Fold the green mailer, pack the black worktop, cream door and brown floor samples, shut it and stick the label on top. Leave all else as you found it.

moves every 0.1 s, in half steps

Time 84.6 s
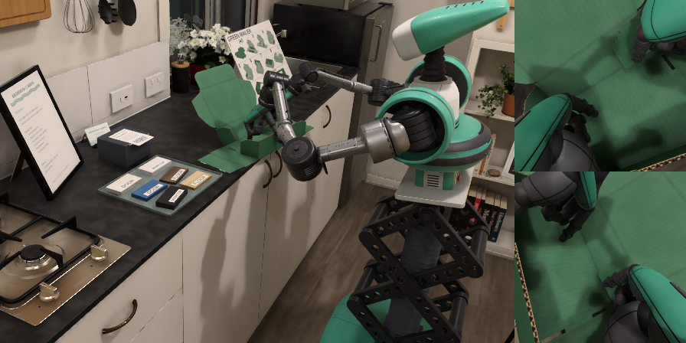C527 R524675682500600500400500495071t515488623i516605624m506544574r490541566l478539560e622650715 L514674647528595485583469453067t517509622i516399625m506456574r490460566l479461560e536650563

R517482498
R530462497
R530436501i499504498e511470517
R532424511500498500500i500503499
R553434521499492503500i500502499 Li501510503
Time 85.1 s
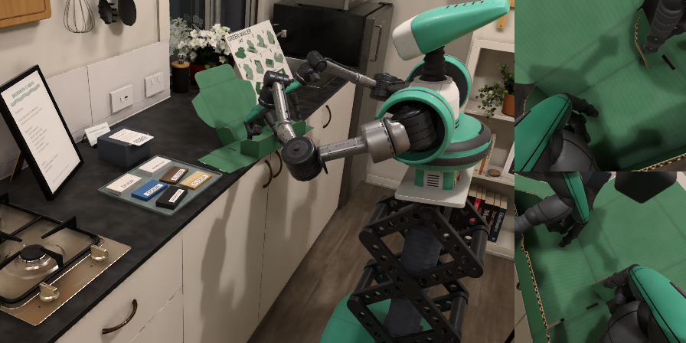C527 R530663682499600500400499494071t515488623i515604624m506544574r490541566l478539560e625645718 L514674647528595485583469453067t517510622i516399625m506456574r490460566l479461560e536650563

R578460531498486505500
R596488537497480508500 Li501510502
R604508538497478508500 Lt500499501
R605520535497480508500 Li502509502
R598530527496484506500 Li502509502
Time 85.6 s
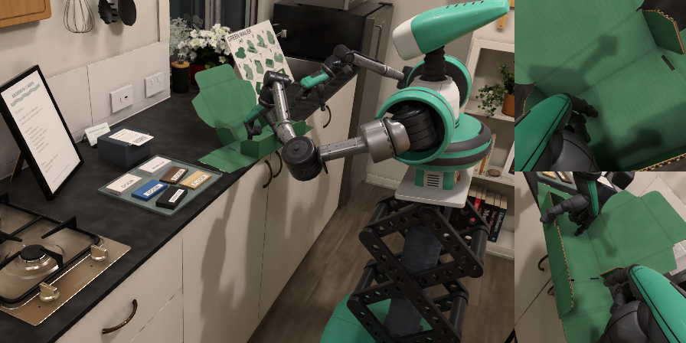C527 R555659690492600499403491479072t515488623i515606623m506544574r490541566l478539560e657638725 L514674647528595485582468453069t517511622i515399625m506456574r490460566l479461560e536650563

R587546513497490504500
R573556504 Lt501497500i502510502
R562558498497498499500
R548550498
R527530500 Li502511503
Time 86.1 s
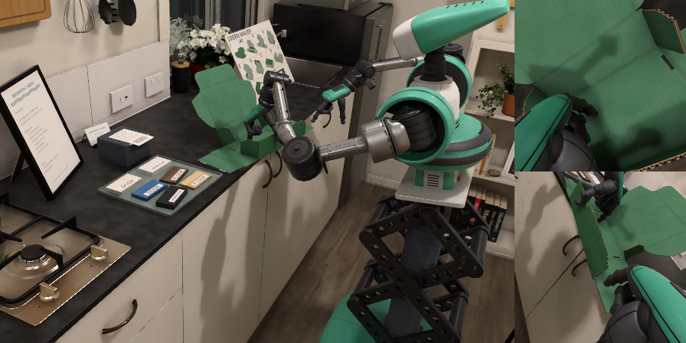C527 R573672691490599498404489474072t515488623i515606623m506544574r490541566l478539560e681614721 L514674647528595485582468453067t517509622i515398625m506456574r490460566l479461560e536650563

hold
hold
hold
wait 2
R498500501
R497500499 Li503510502
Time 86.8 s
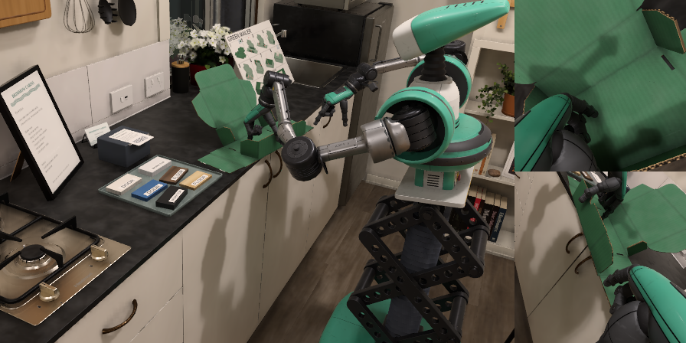C527 R575673691490599497404490474072t515488623i515606623m506544574r490541566l478539560e682613721 L514674647528595485583468453067t517509622i515399625m506456574r490460566l479461560e536650563

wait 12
Li502510502
hold
hold
Lt500499501
hold
hold
hold
hold
hold
Lt500498500
hold
hold
hold
hold
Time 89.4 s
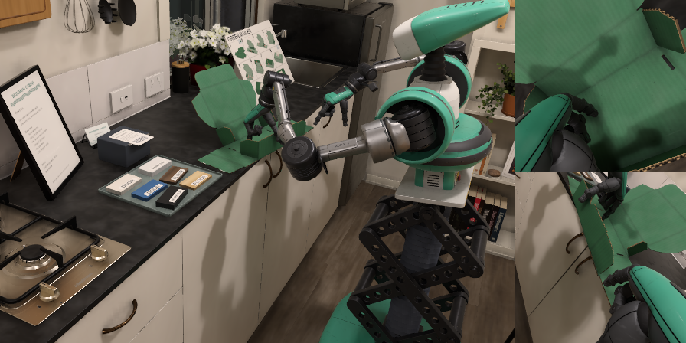C527 R575673691490599497404490474072t515488623i515606623m506544574r490541566l478539560e682613721 L514674647528595485583468453067t517510622i515398624m506456574r490460566l479461560e536650563

R496518502
R496536502
R496548500
R496546500
R489536505
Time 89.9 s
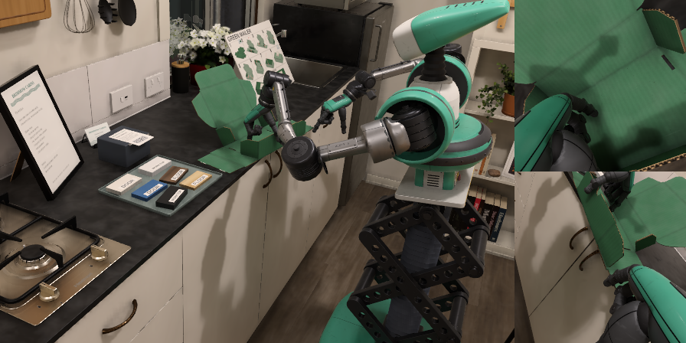C527 R574681691490599497404490473072t515488623i515606623m506544574r490541566l478539560e680617722 L514674647528595485583468453067t517510622i515398624m506456574r490460566l479461560e536650563

R485524510
R483510515 L508522498494498492500
R485502519 L511522499494494492500
R487500518 L513522498494492492500i501511503
R490500516 L514522497494492492500
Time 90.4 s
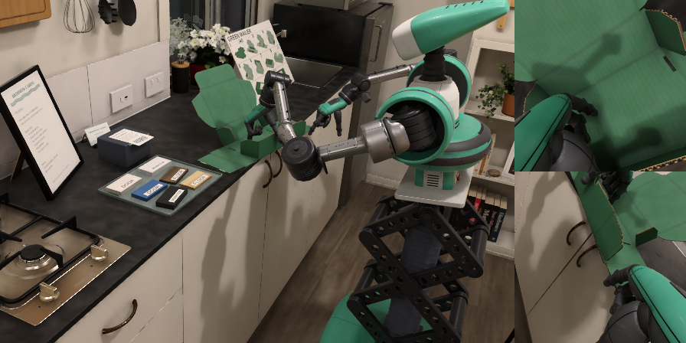C527 R571684694490599497404490474072t515488623i516605624m506544574r490541566l478539560e678622723 L514674647528595486584468457068t516509622i516397624m506456574r490460566l479461560e536650564

R490500516 L514522497494492492500
R490500516i499501500 L513522498494490492500
R490502516 L511522499494490492500
R489502514 L510522497494492492500
R489500514 L512522496494492492500
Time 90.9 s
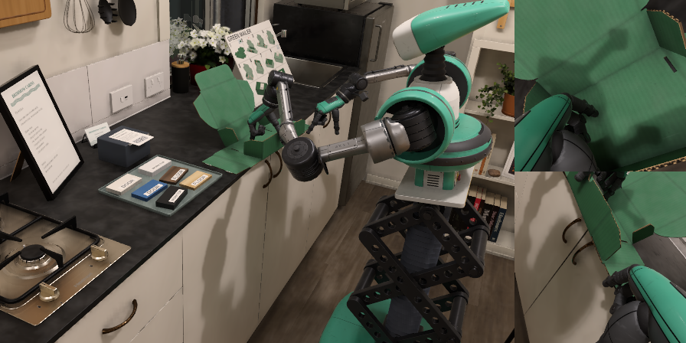C527 R569684697490599497404490473071t515488623i516604624m506544574r490541566l478539560e677623723 L516674647529595489587468463067t516509622i516398625m506456574r490460566l479461560e537651565

R489500514i498502499 L512522496494490492500
R487500515i498503498 L512522496494490492500t501499500
R488502512 L510522497494492492500
R493502508 L507522496496494491500
R496500504i499505498
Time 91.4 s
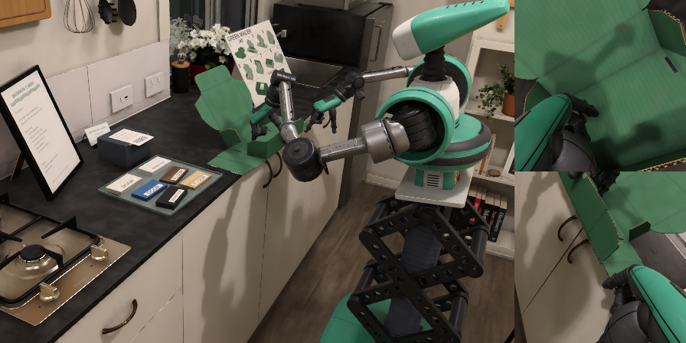C527 R567684700490599497404490473070t515488623i515602625m506544574r490541566l478539560e676626723 L518674648530595491590469469066t517509622i516399625m506456574r490460566l479461560e537652565

Ri499507497 Li500510502
Ri499508497
hold
Ri499509496 Li499511502
hold
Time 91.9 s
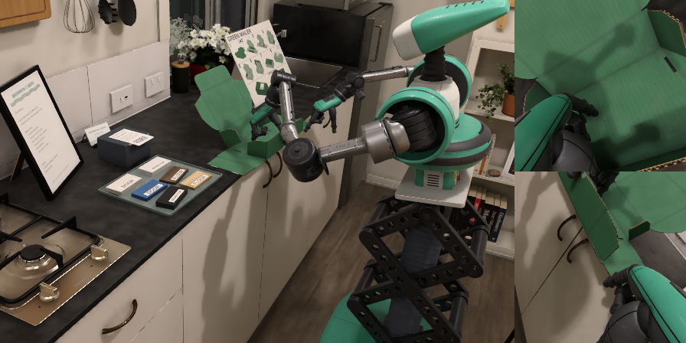C527 R567684701490599497404490474071t515488623i515605624m506544574r490541566l478539560e676626723 L518674648530595491590468470067t517509622i516398625m506456574r490460566l479461560e537652565

R490500503i499507497
R482500504 L504522496
R476500505
R475500504
R480500501
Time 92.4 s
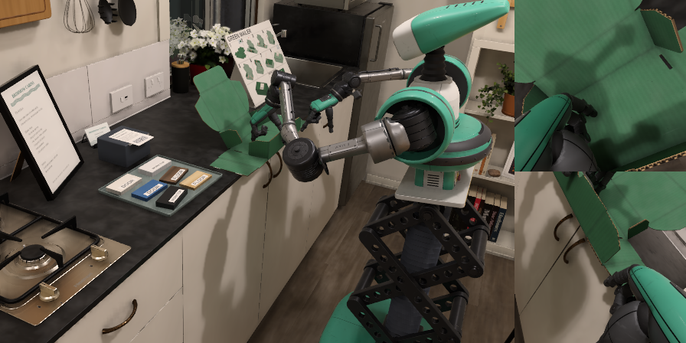C527 R564684702490599497404490474072t515488623i515606623m506544574r490541566l478539560e673630724 L518674648530595491590469470067t517509622i514398624m506456574r490460566l479461560e537652565

hold
R510490497 Li502511503
R528480493i500505498
R526458494
R507436496498498501500i501500500
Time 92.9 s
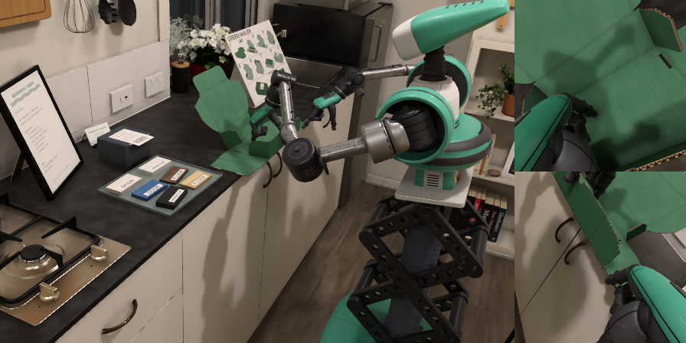C527 R567680701490599498404489474074t515488623i514611622m506544574r490541566l478539560e676624723 L518674647530595491590468470067t517509622i514398625m506456574r490460566l479461560e537652565

R479432495495488503500i501496502 Lt499500500i502511502
R455446491491476504500
R438458488487468506500i500497501e429578510
R433464486487464506500e414576507
R434468484488464508500 Li503511503
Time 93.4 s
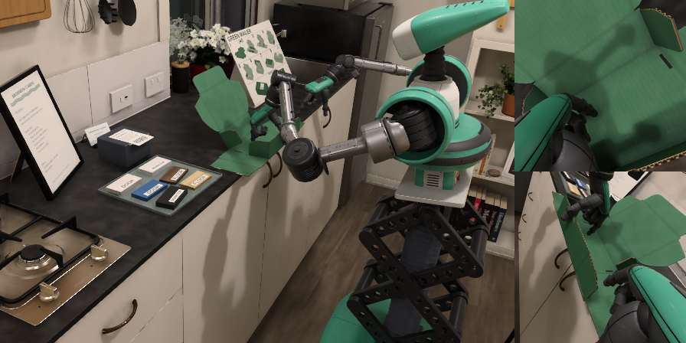C527 R556665698487598488412483456072t515488623i515606623m506544574r490541566l478539560e664636725 L518674647530595491590469470067t517509622i515398624m506456574r490460566l479461560e537652565

R435470485488466508500
R435468485488468508500 Lt499499500
R433468486488466508500
R433468486488466508500
R436470487488466508500
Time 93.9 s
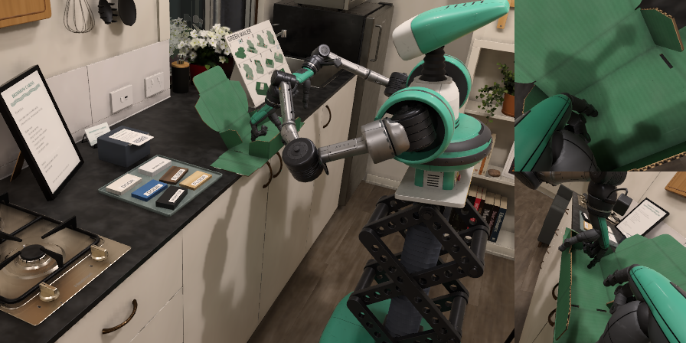C527 R540657694486595473431471434072t515488623i515606623m506544574r490541566l478539560e638646722 L518674647530595491590469470067t517509622i515398625m506456574r490460566l479461560e537652565

R443472488488470508500 Lt499499501
R450476489490476507500
R468486494496486504500
R486494498498494501500 Lt499498500
R496500502
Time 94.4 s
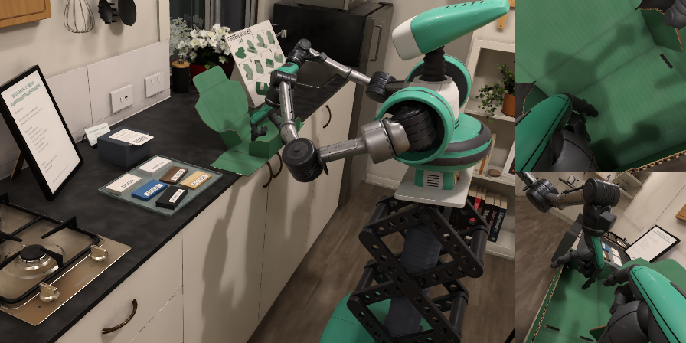C527 R530652691488592464446463425072t515488623i515606623m506544574r490541566l478539560e622646716 L518674647530595491590469470068t516510623i515398625m506456574r490460566l479461560e537652565

hold
hold
hold
Ri500499501
Rt517509502i501506498m500500505r500499501
Rt548539497i505519491m499511532r500498515l501499506
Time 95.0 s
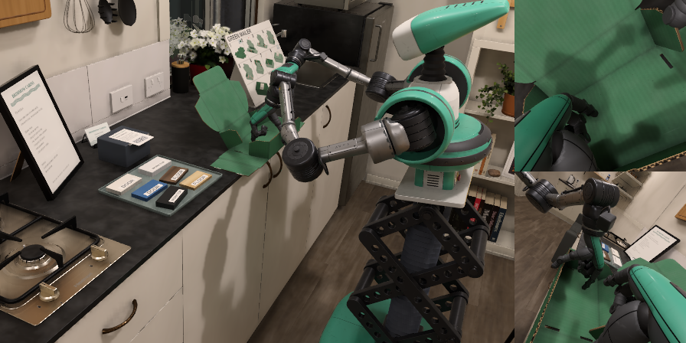C527 R530652691488592464446463425069t524492624i516609623m506543577r490540567l478539560e622646716 L518674647530595491590469470067t516509622i515398625m506456574r490460566l479461560e537652565

Rt560569480i508527484m497554551r497523547l497508530
Rt539589460i510532475m498597530r493575548l487542544
Rt497583454m500598495r493605514l480578522
Rt478553469i504511488m501560476l481570500
Rr499537478l494541485
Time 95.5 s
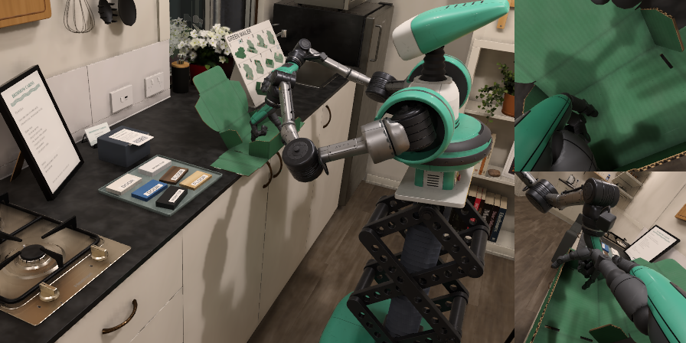C527 R530652691488592463446463425033t567597578i526642600m504648608r483636607l460607598e622646716 L518674647530595491590469470067t516509622i515398625m506456574r490460566l479461560e537652565

Rt489507497i501502497m500505494r500508491l500515488
Rt504499499i500503497m500497503r500499500l503503498
Rt524487496i498489510m500488511r502489510l504497504
Rt528484496i497491509m499488511r503489510l503497504
Rt528482494i497493507m499488510r503488510l502497504
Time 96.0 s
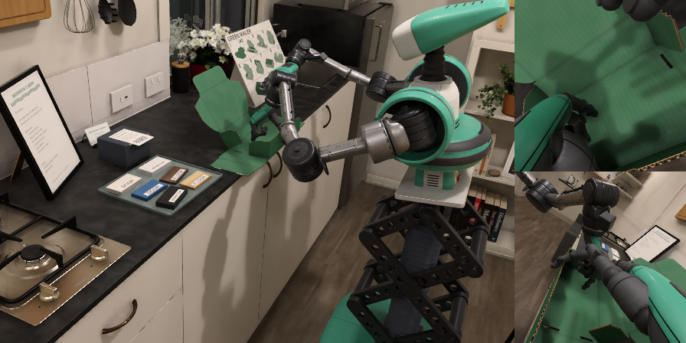C527 R530652691488592464446463425031t580591572i524633608m504641613r485633608l463617592e622646716 L518674647530595491590469470067t516509622i515398625m506456574r490460566l479461560e537652565

Rt525479492i498494505m499487509r502487508l501497503
Rt522477491i498492506m500486508r501487508
Rt520475490i499491507m500487507r501487507
Rt517473489i499491506m500490504r501486506
Rt515472488i499491505m500492503r501487505
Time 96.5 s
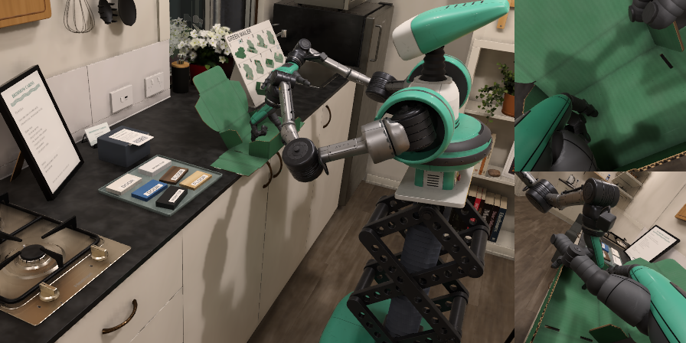C527 R530652691488592464446463425048t609560560i522623616m504624623r487615619l464614595e622646716 L518674647530595491590469470067t516509622i515398625m506456574r490460566l479461560e537652565

Rt512472488i499490506m500494502r501490503
Rt508472487i500491504m500495501
Rt505472486i500494503m500496500
Rt502472486i500494503m500496500
Rt500474487i500494503m500496500
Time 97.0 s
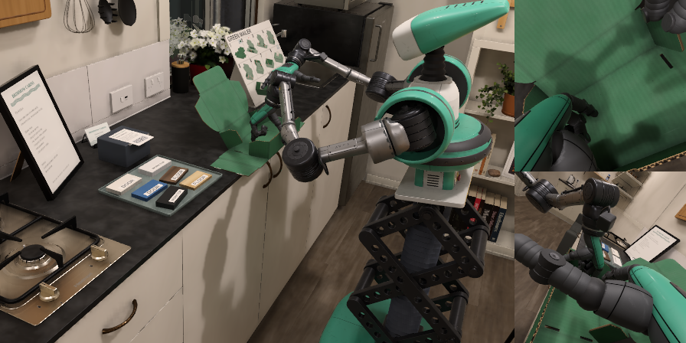C527 R530652691488592464446463425084t623513538i521610623m504615625r488606622l464614595e622646716 L518674647530595491590469470067t516509622i515398625m506456574r490460566l479461560e537652565

Ri500494502m500495500
hold
R488508493499500498500
R470520475496500496500t499497498i500499501
R455532460492500493500i500498501
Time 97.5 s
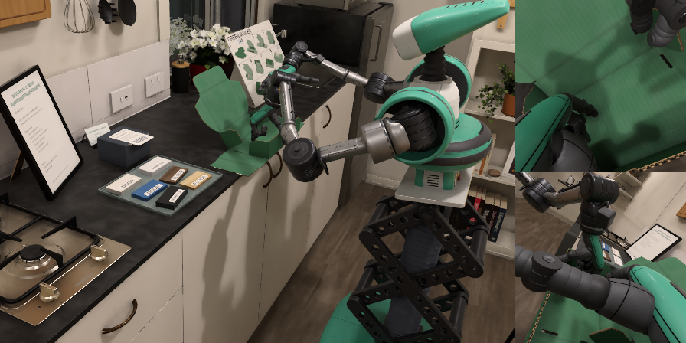C527 R526654687490592461445462425090t622502532i521604624m504610625r488606622l464614595e619646715 L518674647530595491590469471067t516509622i515398625m506456574r490460566l479461560e537652565

R448536454490500494500
R454542456491500491500i500501500
R466546463489502487500
R481550476488502486500
R496554487488502484500
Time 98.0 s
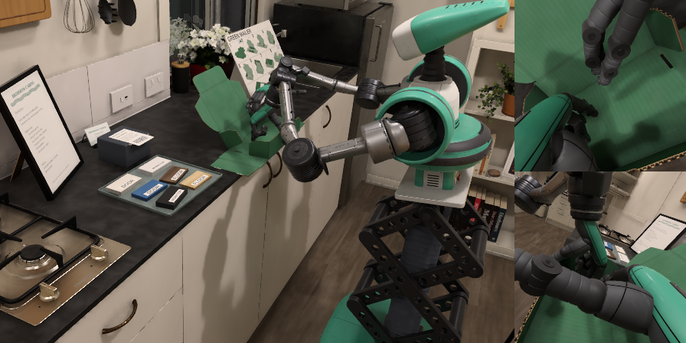C527 R518666678499588453441461430092t622501531i521605625m504610625r488606622l464614595e610649707 L518674647530595491590469470067t516509622i515398625m506456574r490460566l479461560e537652565

R504552494489502483500e498512492
R505546497491502487500 Lt500499501
R505538497496502491500
R505534497
R509524496 Lt500498500
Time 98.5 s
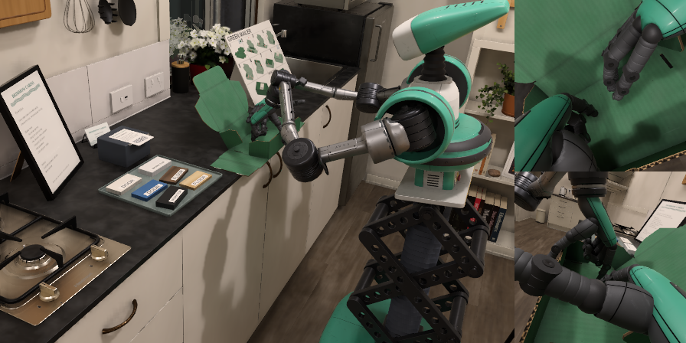C527 R520676676506585448436463432092t622501531i521605625m504610625r488606622l464614595e610653706 L518674647530595491590469470068t516510623i515398625m506456574r490460566l479461560e537652565

R515516495
R521514492
R522516491
R520518490498498501500
R514522493502498504500
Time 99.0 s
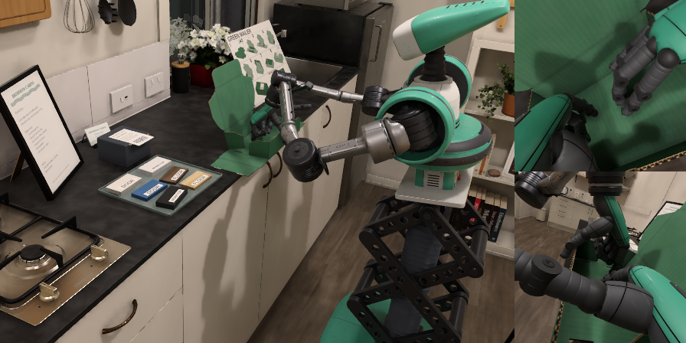C527 R525678674503586450438462431092t622501531i521605625m504610625r488606622l464614595e616657708 L518674647530595491590469470067t516509622i515398625m506456574r490460566l479461560e537652565

R510524497506498513500
R503528501512498521500
R497530504515496526500
R492528506516496528500
R490526507515498526500
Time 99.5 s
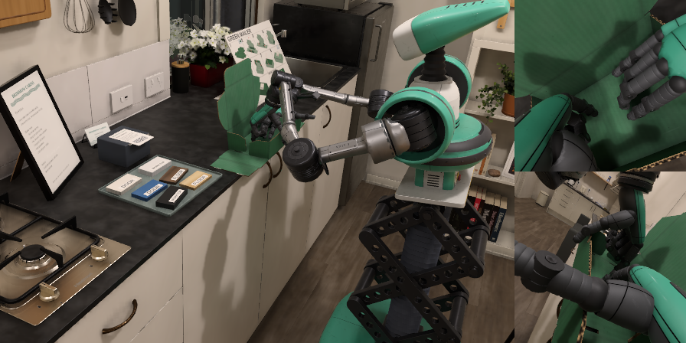C527 R525683675485591462448460425089t622503526i521605625m504610625r488606622l464614595e623660709 L518674647530595491590469470067t516509622i516397625m506456574r490460566l479461560e537652565

R488528508514498524500t500499500e515508504
R490530507510498520500t500499501
Rt500497505
Rt498492514
R496526500497498508500t496487523
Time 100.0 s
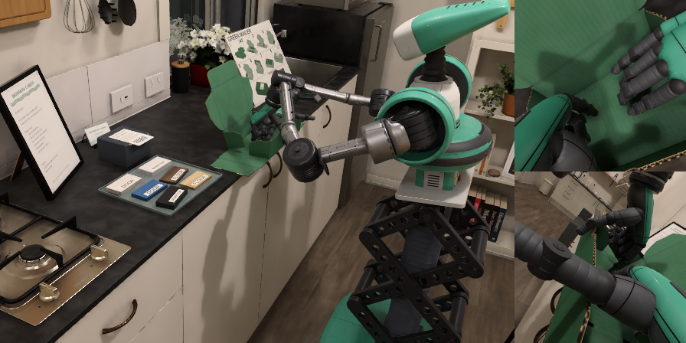C527 R523683676479593469451462422087t623506521i521605625m504610625r488606622l464614595e624659710 L518674647530595491590469470067t516509622i516397624m506456574r490460566l479461560e537652565

Rt495486523
Rt495489524
R496532502t495492525 Li501512503
R496534502t497496519 Lt500501501
R496534502t500500511 Lt499503501
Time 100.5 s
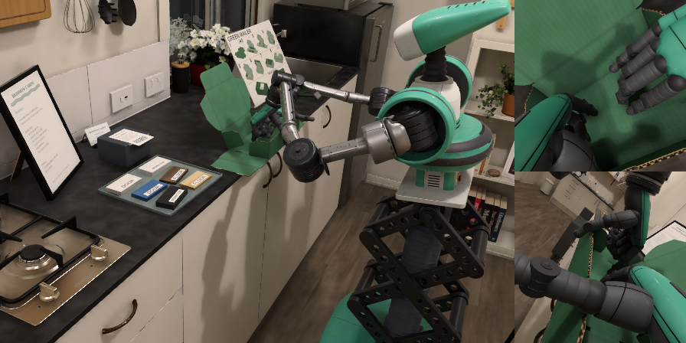C527 R524681676481593469450464421093t621500533i521605625m504610625r488606622l464614595e623658710 L518674647530595491590469470068t516510623i516397624m506456574r490460566l479461560e537652565

R496532500t501504502 Lt499503501
R496528500t501505499
Rt500501496
Rt500500496
Rt500498497 Lt500495502
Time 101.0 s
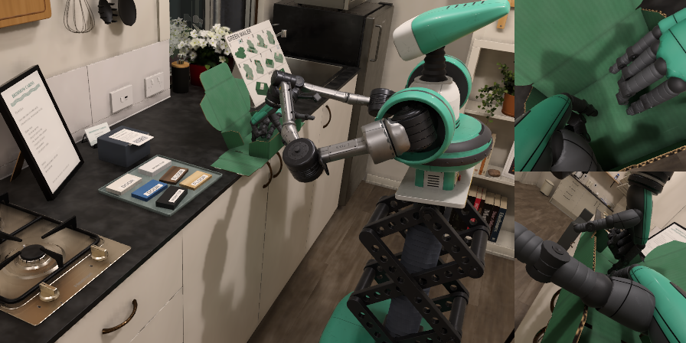C527 R523683676479593469451462421084t623509521i521605625m504610625r488606622l464614595e623659710 L518674647531595491590468470075t515516622i515397624m506456574r490460566l479461560e537652565

Rt499494501 Lt500494502
R496518502t497488510 Lt501494502
Rt494482521 Lt501494502
R498518501t495484522
R498526501t495487524 Lt501495502
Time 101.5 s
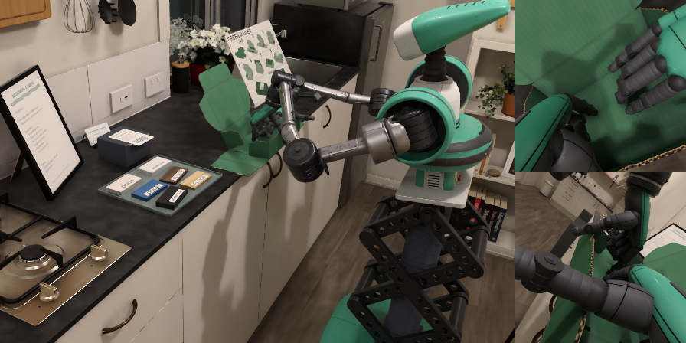C527 R523681676479592468451462421094t621499527i521605625m504610625r488606622l464614595e623659710 L518674647531595491590468470071t515513623i515397624m506456574r490460566l479461560e537652565

Rt498495518
Rt498498514
Rt499500508
Rt500502503
R496532502t501504498 Lt500493503
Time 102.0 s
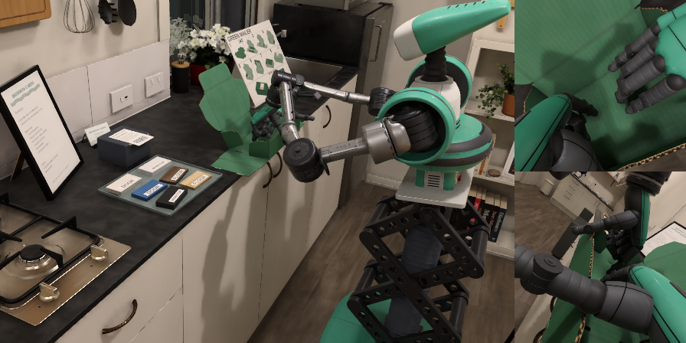C527 R523681676480593469451463421090t622502530i521605625m504610625r488606622l464614595e623658710 L519674647531595491590468470073t515514622i516397624m506456574r490460566l479461560e537652565

R496530502t501504498 L501524502494500492500
Rt501502497 Lt500492502
Rt500499498
R496524500t499493503 Lt501494502
R496522500t496484514
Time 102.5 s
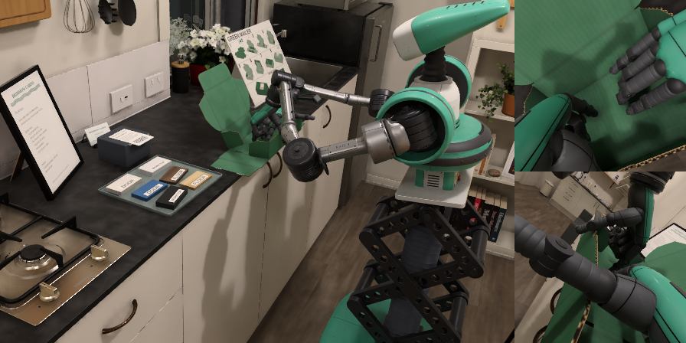C527 R523683676479592468452462421084t623508519i521605625m504610625r488606622l464614595e623660710 L519674647531595491590468470070t514512623i515398625m506456574r490460566l479461560e537652565

R498522501t495483521 Lt502496501
R498526501t494485522
Rt494488524
R496534502t495491525
R496534502t497493519 Lt501498501
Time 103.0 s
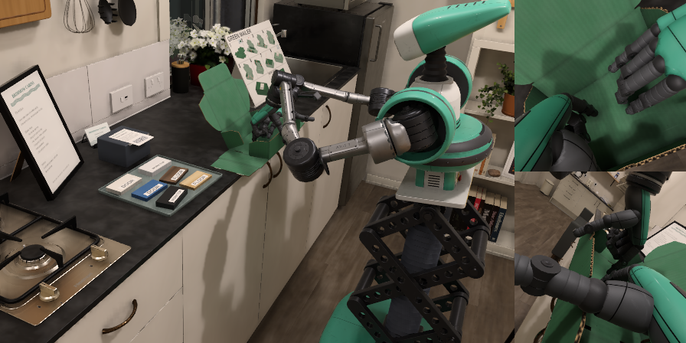C527 R523682676481593469450463421096t620497534i521605625m504610625r488606622l464614595e623658710 L519674647530595491590468470068t516509624i515397625m506456574r490460566l479461560e537652565

R496534502t498497512
R496532500t500500505
Rt501504499 Lt501496501
R496530500t501505498
Rt501505498
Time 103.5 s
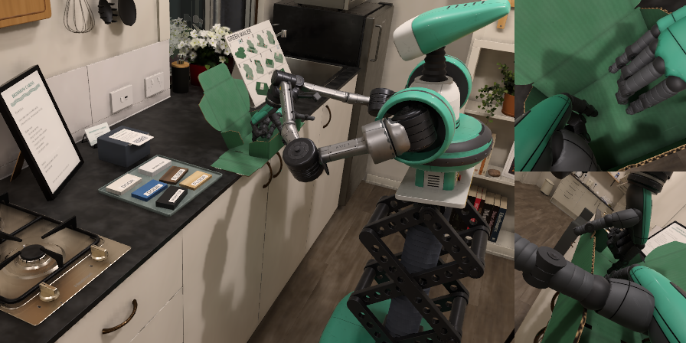C527 R523682676480593469451463421087t623505527i521605625m504610625r488606622l464614595e623659710 L519674647531595491590468470069t515511623i515398625m506456574r490460566l479461560e537652565

Rt500503498
R496526502t500499499
R496526502t499494504
Rt499490510
R498524501t497485520
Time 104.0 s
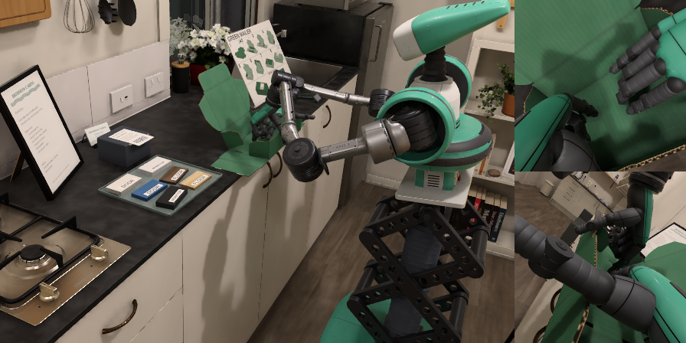C527 R523683676479593468451462421085t623507520i521605625m504610625r488606622l464614595e623659710 L518674647530595491590468470069t515511623i515398625m506456574r490460566l479461560e537652565

R498526501t496484522 Lt501496500
R498528501t494485522 Lt500497500
Rt493486522 Lt500498500
R496532502t493488523 Lt500499500
Rt496495520
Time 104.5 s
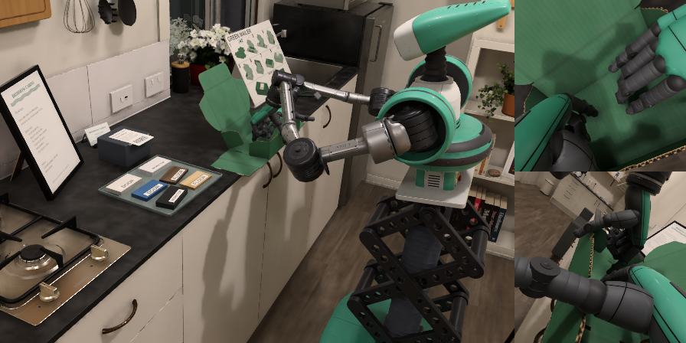C527 R524681676481593469450464421096t620495533i521605625m504610625r488606622l464614595e623658710 L519674647530595491590468470066t516508623i515398625m506456574r490460566l479461560e537652565

R496536500t499499511
R496534500t501504502
R496532500t502505498
R496528500t502505498
Rt501505499
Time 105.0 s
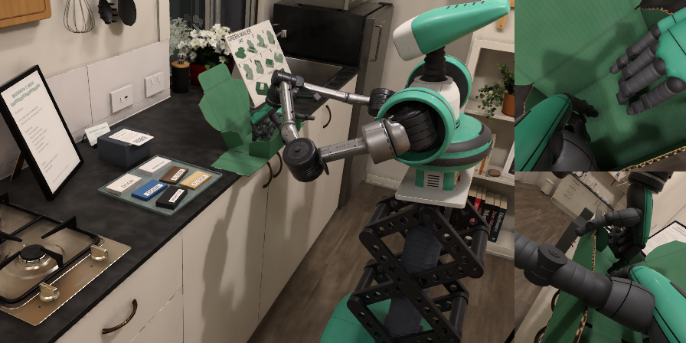C527 R523683676480593469451463421086t623506525i521605625m504610625r488606622l464614595e623659710 L518674647530595491590468470066t516508623i515398625m506456574r490460566l479461560e537652565

R497524499t500503503
Rt499497510
R498526501t499494515
Rt498490518
Rt497486518
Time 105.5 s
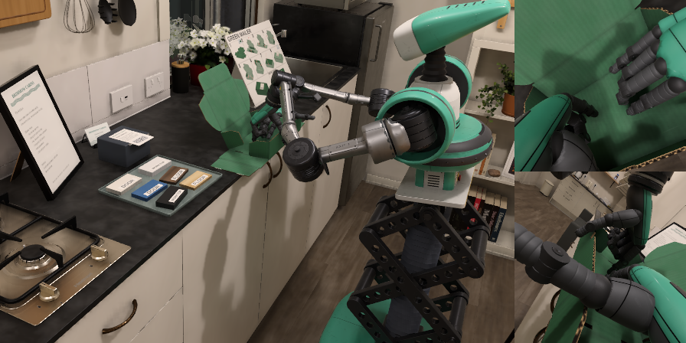C527 R523682676480593468451462421085t623507524i521605625m504610625r488606622l464614595e623659710 L518674647530595491590468470066t516508623i515398625m506456574r490460566l479461560e537652565

Rt496485518
Rt496487517
Rt494487517
hold
Rt495491515
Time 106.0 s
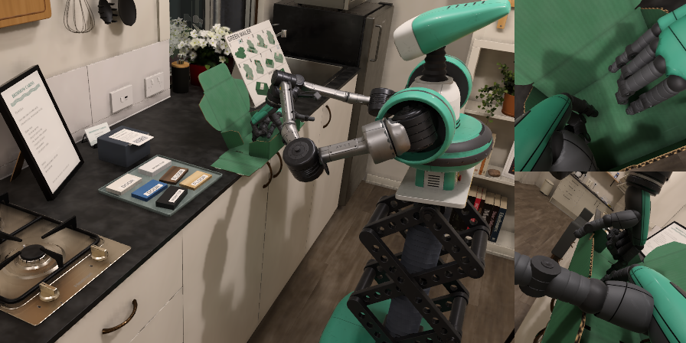C527 R524681676480593469450463421095t620497531i521605625m504610625r488606622l464614595e623659710 L518674647530595491590468470066t516508623i515398625m506456574r490460566l479461560e537652565

R496534500t499498508
R496532500t502505500
Rt502505499
R496526500t501505499
R496522500t500503503
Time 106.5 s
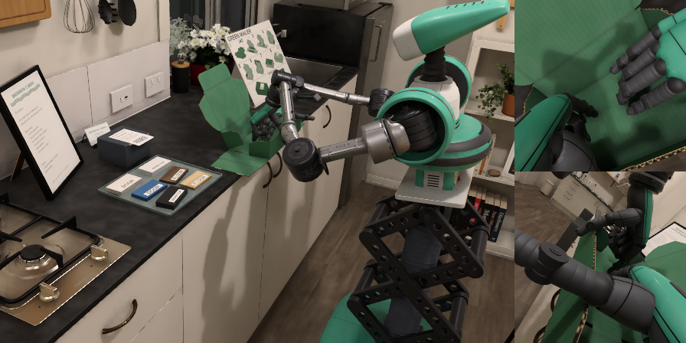C527 R523683676479593469451462421086t623507522i521605625m504610625r488606622l464614595e623659710 L518674647530595491590468470066t516508623i515399625m506456574r490460566l479461560e537652565

R497524499t499498509
Rt499494513
R498528501t498490515
Rt497488515
Rt496487516
